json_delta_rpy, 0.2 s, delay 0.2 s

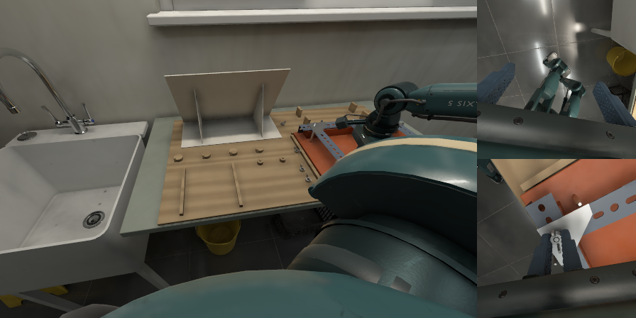R 176 -563 94, -1 -1 -100, 72 -70 0, 15. L 278 366 289, 1 0 -100, 62 -78 1, 110. Base. Head -39 43. Camera 94 -52 482, 57 -46 -68, -63 -78 0

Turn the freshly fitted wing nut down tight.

{"right": {"rotation": {"roll": 0.0, "pitch": -0.2, "yaw": -25.7}, "grip": 0.00}}
